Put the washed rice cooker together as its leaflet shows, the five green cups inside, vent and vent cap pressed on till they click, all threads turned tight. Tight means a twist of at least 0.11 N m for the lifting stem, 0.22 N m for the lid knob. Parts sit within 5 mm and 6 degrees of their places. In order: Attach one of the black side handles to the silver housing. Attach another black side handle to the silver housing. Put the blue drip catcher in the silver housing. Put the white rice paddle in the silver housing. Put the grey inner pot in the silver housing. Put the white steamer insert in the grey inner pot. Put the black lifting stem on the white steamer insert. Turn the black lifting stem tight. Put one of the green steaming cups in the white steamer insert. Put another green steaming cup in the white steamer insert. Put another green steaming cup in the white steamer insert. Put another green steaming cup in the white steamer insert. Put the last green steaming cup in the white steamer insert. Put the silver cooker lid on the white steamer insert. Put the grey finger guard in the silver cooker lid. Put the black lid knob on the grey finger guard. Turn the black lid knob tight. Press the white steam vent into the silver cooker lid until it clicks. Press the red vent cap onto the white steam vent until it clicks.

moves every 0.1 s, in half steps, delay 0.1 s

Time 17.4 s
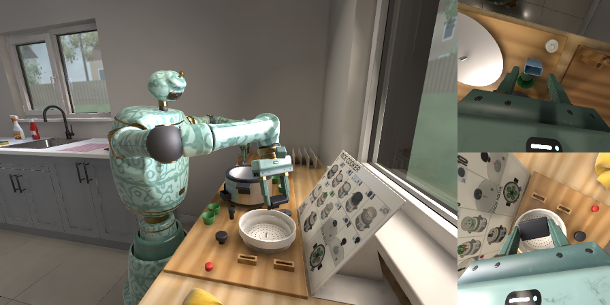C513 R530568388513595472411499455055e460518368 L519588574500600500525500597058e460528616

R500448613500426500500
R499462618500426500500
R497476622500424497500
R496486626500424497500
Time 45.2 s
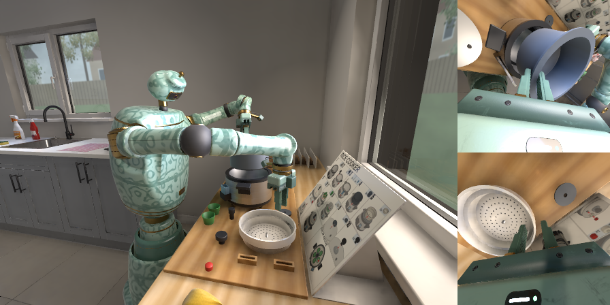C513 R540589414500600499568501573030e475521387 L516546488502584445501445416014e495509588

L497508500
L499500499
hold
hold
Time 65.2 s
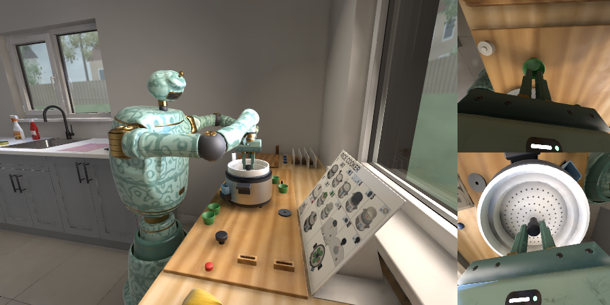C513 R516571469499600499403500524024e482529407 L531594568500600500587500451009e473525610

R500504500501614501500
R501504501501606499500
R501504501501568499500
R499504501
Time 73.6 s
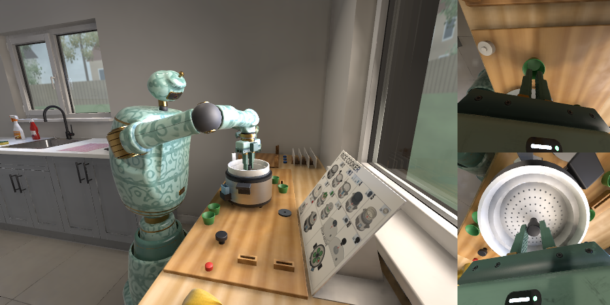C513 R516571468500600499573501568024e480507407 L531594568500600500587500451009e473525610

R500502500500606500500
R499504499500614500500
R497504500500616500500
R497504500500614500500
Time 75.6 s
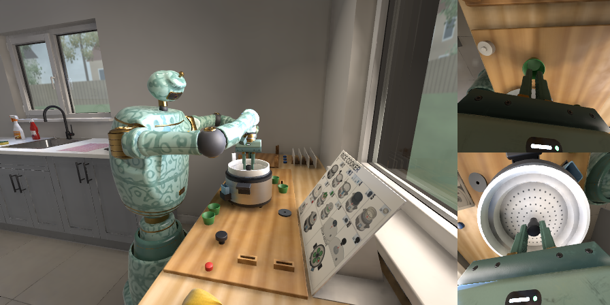C513 R517571468500600499403500523024e482526406 L531594568500600500587500451009e473525611

R497504500501614499500e500538506
R500504500500606500500
R500504500500568500500
hold
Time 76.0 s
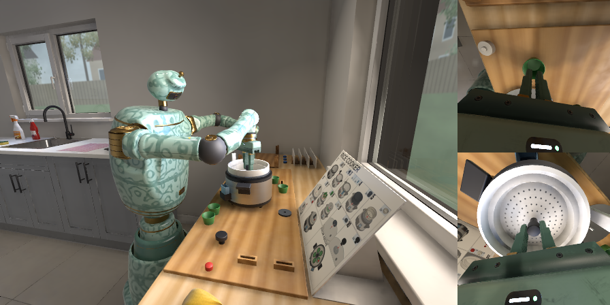C513 R516571468500600499448501585024e482532408 L531594568500600500587500451009e473525610

hold
R500504500500500500500
R500504500500492500512
R500502500500452500500
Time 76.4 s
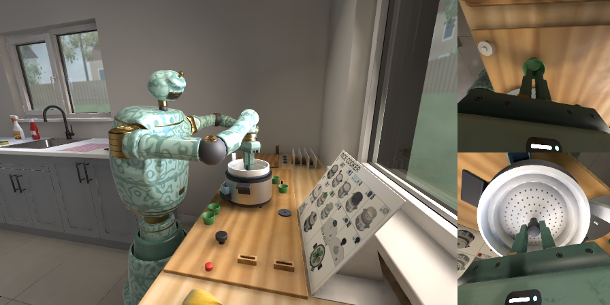C513 R516571468500600499452501587024e482533408 L531594568500600500587500451009e473525610

R500500500500410500500
R500496500501390499500
R499496499500388500500
R499496499500388500500
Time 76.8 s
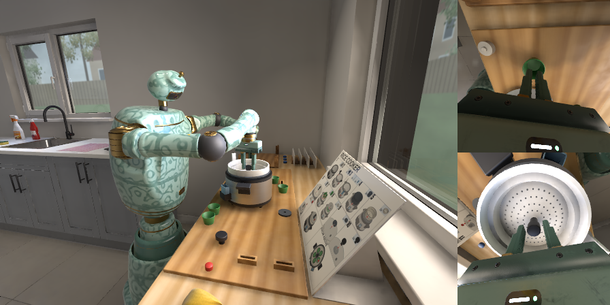C513 R516571469500600499408500540036e482529407 L531594568500600500587500451009e473525611

R500498500500386500500
R497498500500386500500
R497498500500386500500
R500498500500386500500e499484499
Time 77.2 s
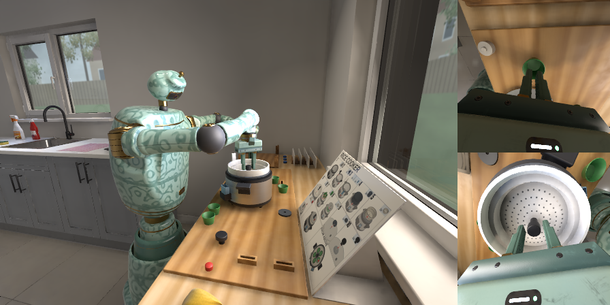C513 R516571468500600499409499458036e482523406 L531594568500600500587500451009e473525610

R500500500500388500500
R500500500500388500500
R499498499500386500500
R497498500501388499500
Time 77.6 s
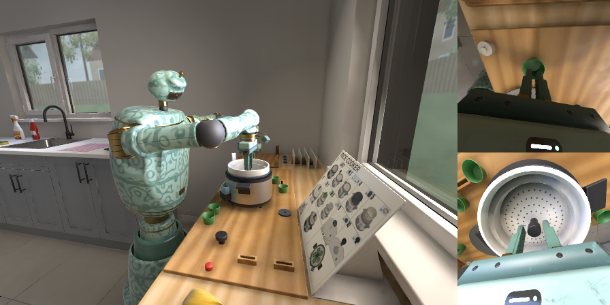C513 R517571468500600499471499404036e482518406 L531594568500600500587500451009e473525611

R499498501501388499500
R500498500500386500500
R499498499500386500500
R499500499500386500500
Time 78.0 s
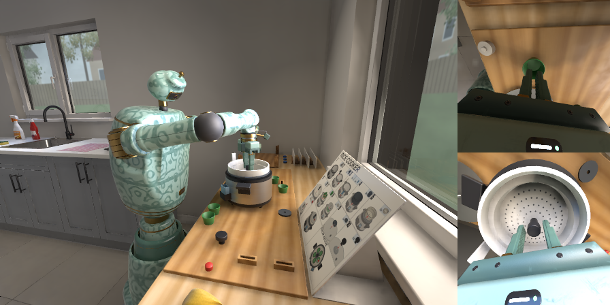C513 R516571468500600499552499415036e481514406 L531594568500600500587500451009e473525611

R500500500500388500500
R500498500500388500500
R499498501500388500500
R497498500500386500500e499492501
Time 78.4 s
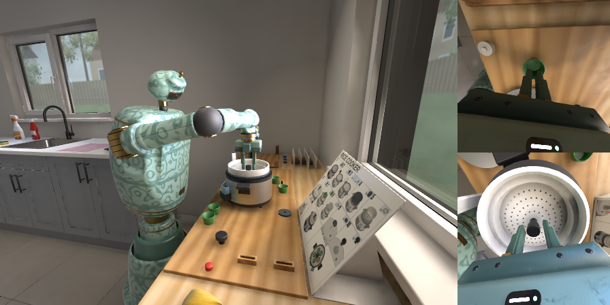C513 R516571468500600499600500492036e480509407 L531594568500600500587500451009e473525611

R500500500500386500500
R500500500500386500500
R499498499500394500475
R497498500500434500500
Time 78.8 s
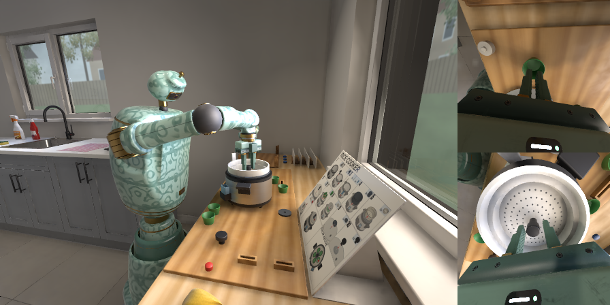C513 R517571468500600499579501562036e480508407 L531594568500600500587500451009e473525611

hold
hold
R500500500500508500500
R500502500500546500500
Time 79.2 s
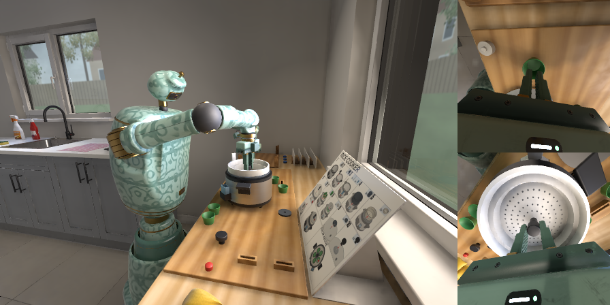C513 R516571468500600499567500574024e480507407 L531594568500600500587500451009e473525611

R499504499500590500500
R499506499500610500500
R499508499500614500500
R500508500500614500500e504524496
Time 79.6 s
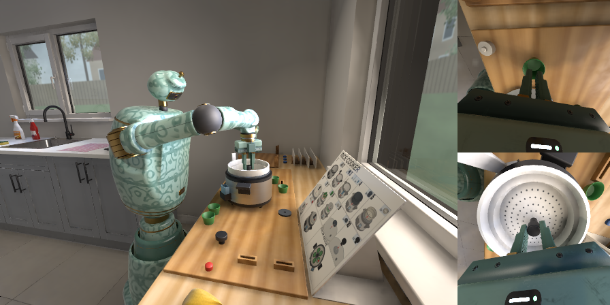C513 R516571468500600499598500521024e480508407 L531594568500600500587500451009e473525611

R500508500501614501500
R500508500501616501500
R500508500500614500500
R499508499500614500500
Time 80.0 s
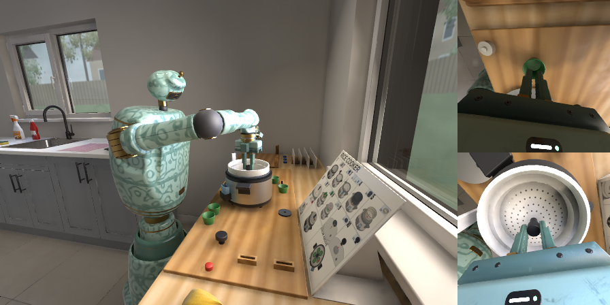C513 R516571468500600499580499441024e481512406 L531594568500600500587500451009e473525610

R499508499500616500500
R500508500500616500500
R500508500500614500500e503534494
R500508500500614500500e504534498
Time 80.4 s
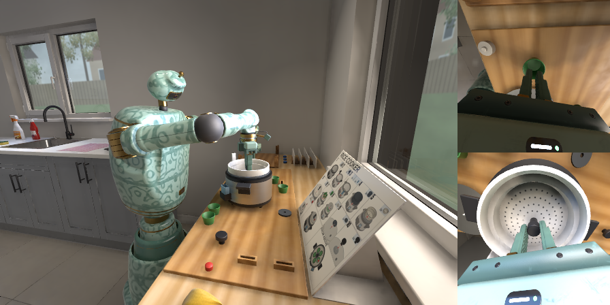C513 R516571468500600499509499400024e481515406 L531594568500600500587500451009e473525611

R500508500501614499500
R500508500501616499500
R500508500500616500500
R500508500501614501500
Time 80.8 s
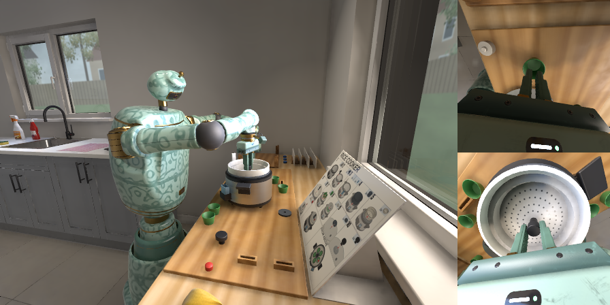C513 R516571468500600499432499427024e482520406 L531594568500600500587500451009e473525610

R499508499501614499500
R499508499501616499500
R499508499500616500500
R500508500501614501500
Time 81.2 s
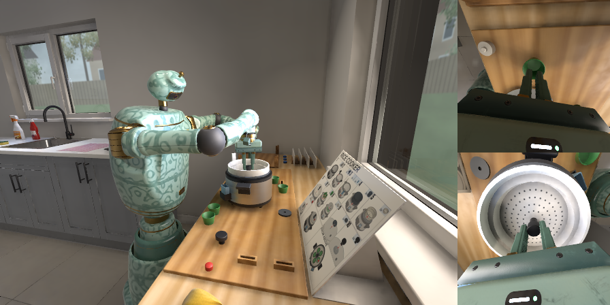C513 R516571468500600499400500503024e482524406 L531594568500600500587500451009e473525611

R500508500500614500500e500542506
R500508500500616500500e500540506
R500508500500608500500e499534504
R499508499500568500500
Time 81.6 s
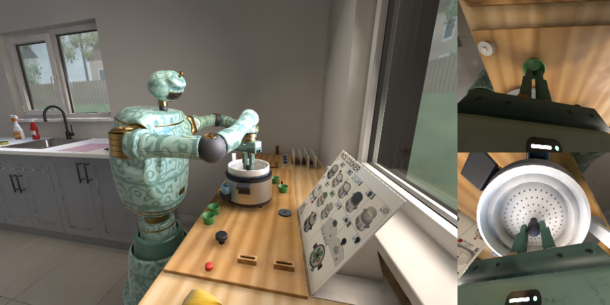C513 R516571469500600499435501576024e482531407 L531594568500600500587500451009e473525611

hold
R500508500500506500500
hold
hold
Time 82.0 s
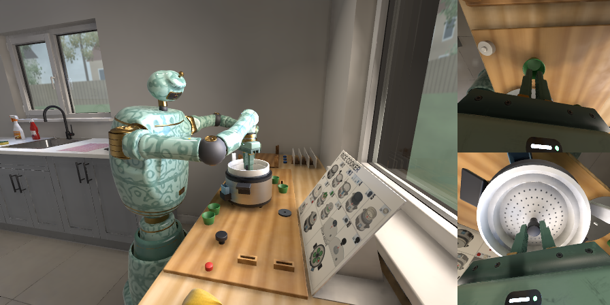C513 R516571469500600499451501587024e483533408 L531594568500600500587500451009e473525611

R499508499500502500512
hold
hold
hold
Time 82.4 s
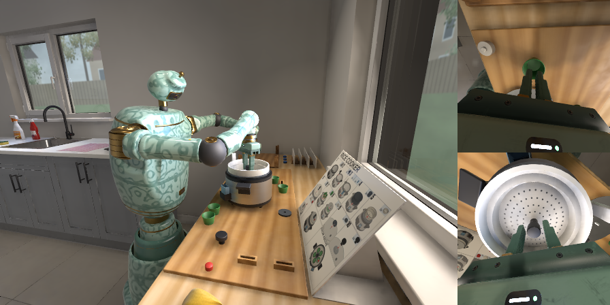C513 R516573469500600499452501588036e482534408 L531594568500600500587500451009e473525611

hold
R500498500
hold
hold
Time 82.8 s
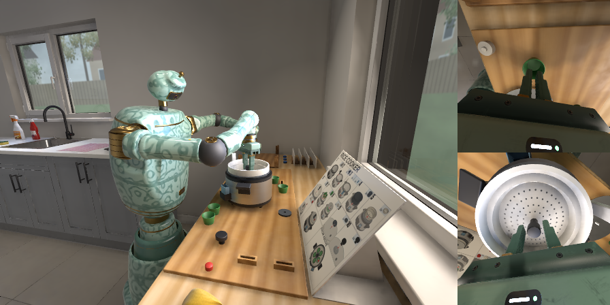C513 R516572469500600499452501588036e482534408 L531594568500600500587500451009e473525611

hold
R499472499
R494444497500496500500
R478432485500478500500
R459436468500456500473
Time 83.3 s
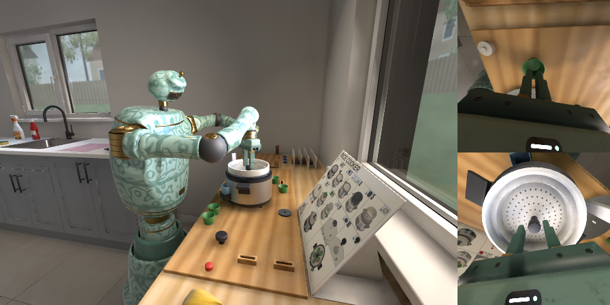C513 R516565468500600499449501586036e482527406 L531594568500600500587500451009e473525611

R434460448500438500500
R415488433500426500500
R410510432499420501500
R416524438499420501500
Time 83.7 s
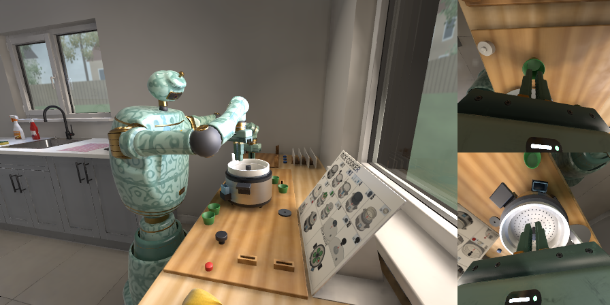C513 R501558457501600499415501553009e476523389 L531594568500600500587500451009e473525611

R426544444499420501500
R437564451499420501500
R446584459497420503500
R454596467499422501500
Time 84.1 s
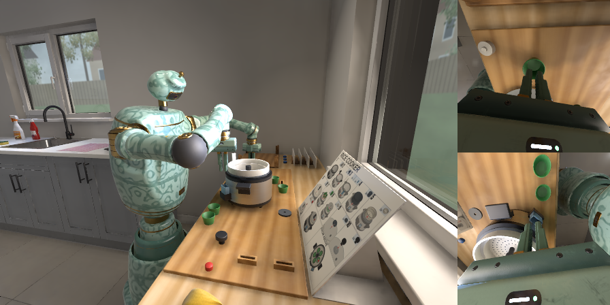C513 R486569445501600499400501496009e468529376 L531594568500600500587500451009e473525611

R462600471499428501500
R468594476499440501500
R480572487500464500500
R491548495500486500500
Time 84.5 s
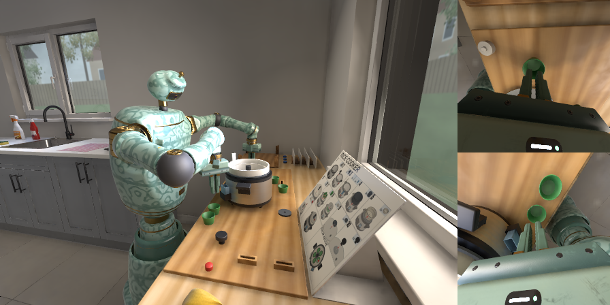C513 R478590440500600499414499450009e461538370 L531594568500600500587500451009e473525611

R499524499
R500510500
hold
hold
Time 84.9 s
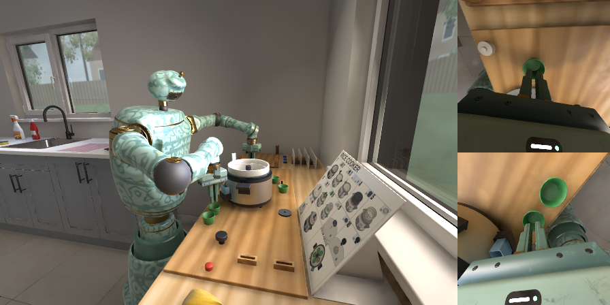C513 R478595439500600499415499447009e461539370 L531594568500600500587500451009e473525611

hold
R500512500
R499526499
R499530499
R500526497501500501500
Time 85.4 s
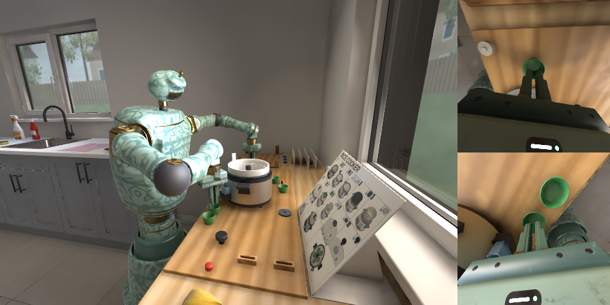C513 R478598439500600499415499447009e460542370 L531594568500600500587500451009e473525611

R500518500
R500508500501498499515
hold
R499498499500496500500
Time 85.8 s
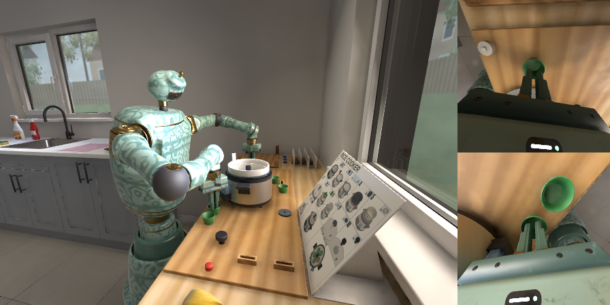C513 R478602439499600500415500447017e460543370 L531594568500600500587500451009e473525611

R500500500500496500500
R500500500
hold
hold
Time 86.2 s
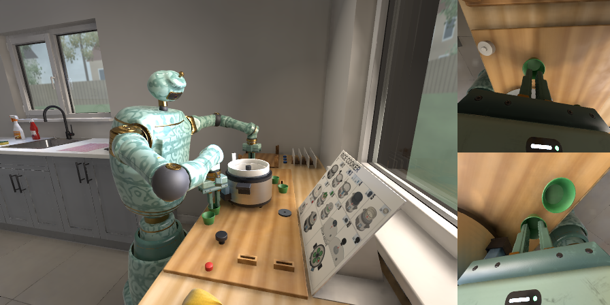C513 R478602439500600500416500445019e459543369 L531594568500600500587500451009e473525611

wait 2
R500480500
R500458500
R499424501500498500500
R502398504500496500500
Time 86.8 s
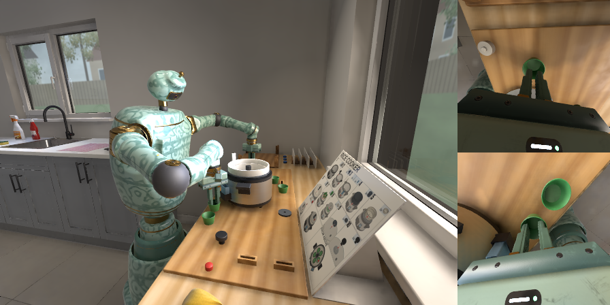C513 R478593439500600500417500445019e460538369 L531594568500600500587500451009e473525611

R508382512499490501500
R517378520499482501500
R523378529500476500500
R529384534500472500500
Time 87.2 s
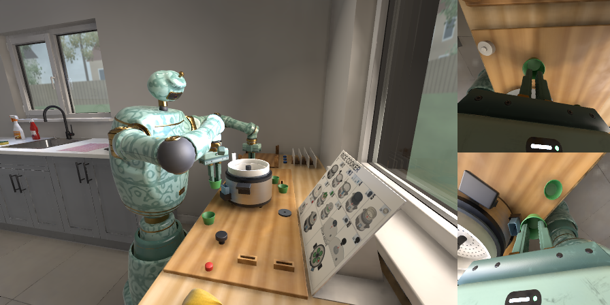C513 R481570442500600500422500437019e464526372 L531594568500600500587500451009e473525611

R538400545499470501500
R548424557499470501500
R564466572500470500500
R573506580500472500500
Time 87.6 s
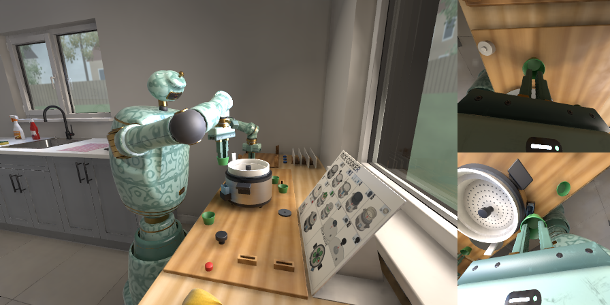C513 R491552453499600499437499422019e470510383 L531594568500600500587500451009e473525610

R567540575500474500500
R554562560501478499500
R531572534
R512568514501496499500
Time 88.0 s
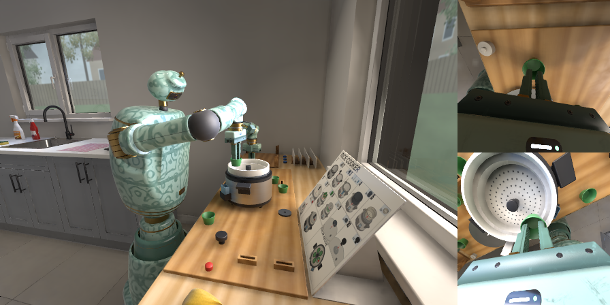C513 R504561467499600499452498412019e479511399 L531594568500600500587500451009e473525610

R503552503
R500532500
R499516499
R497506500
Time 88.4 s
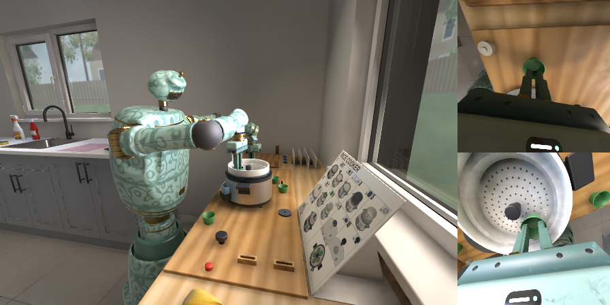C513 R504571467499600499453499412019e480518400 L531594568500600500587500451009e473525610

hold
hold
R500500500501500499490
hold
R500498500500500500500
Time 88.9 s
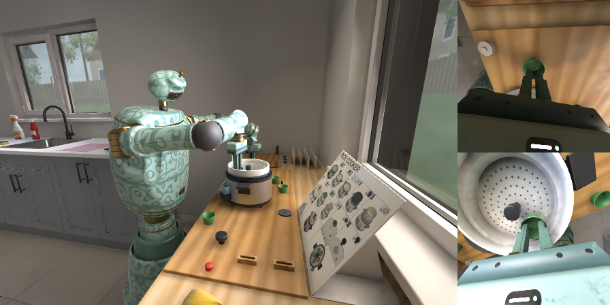C513 R504572467500600500453499412019e480519400 L531594568500600500587500451009e473525611

hold
hold
hold
hold
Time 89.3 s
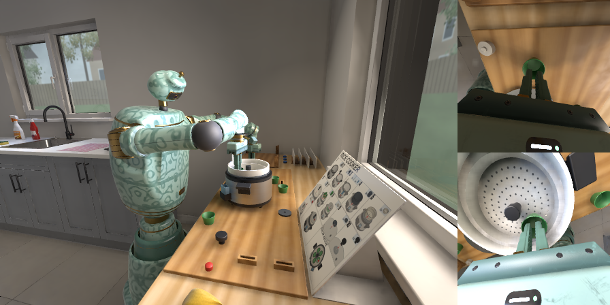C513 R504571468499600499453499412009e480519400 L531594568500600500587500451009e473525611

hold
L500512500
L500526500
R499500499 L499530499
L499526501501498499500
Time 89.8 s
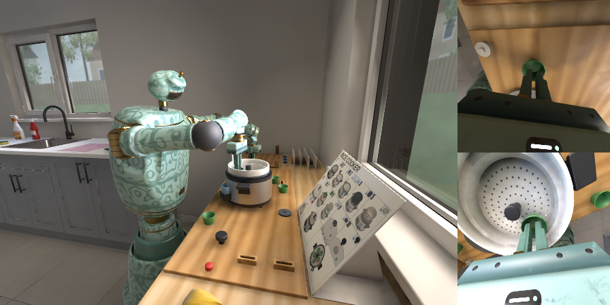C513 R504571467499600499453499412009e480519400 L531597568500600500587500451009e474526610

L499516501
L500506500500498500515
L499502499500498500500
L497500500500496500500
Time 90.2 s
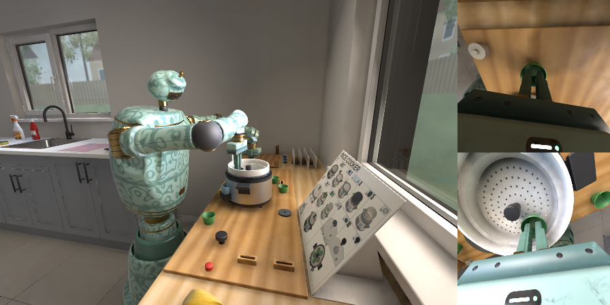C513 R504571467500600499453499412009e480519400 L531601568500600501588500452019e474526610

hold
L500500500500498500500
L500500500
hold
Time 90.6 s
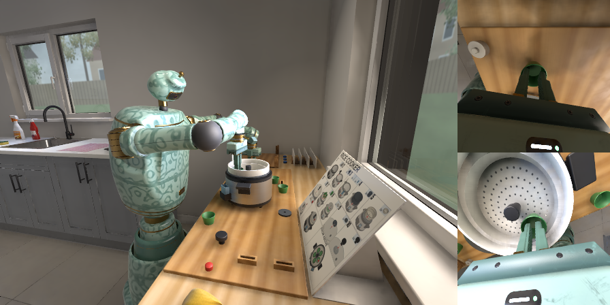C513 R504571467499600499453499412009e480519400 L531601568500600501589500454019e474526610

R499494501 L499494499
R497468497 L498468493500504500500
R491442489500496500500 L498438479500512500500
R471442458500486500500e478468459 L496428442500528500500e521472489
R448460426500478500500e465482425 L494432408500544500500e542464468
